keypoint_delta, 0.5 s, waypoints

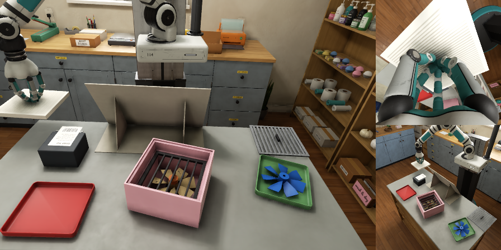R -569 436 784, 1 100 0, 100 -1 -2, 18, tips 0 -24 146, 9 -3 146, 9 10 146, -8 10 147, -8 -3 146. Base. Camera 599, 3 56 83, 100 -5 0

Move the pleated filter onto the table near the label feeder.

R494606531514499500484499501t500507497i487502492m491495495r509493495l513503491 B500500500
